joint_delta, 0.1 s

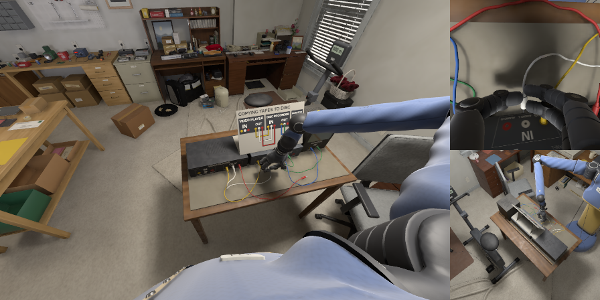R joints 91 68 -119 121 -56 -15 53, 578 -398 49, 11 11 -99, 9 99 12, 2, tips 0 -15 159, 15 7 160, -15 12 161. Torso joints 774. Base. Camera 131 -27 807, 65 -15 -75, -23 -97 0

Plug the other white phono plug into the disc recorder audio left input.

R497498502488507518432499t500514492i500489494m500488494 B500500500
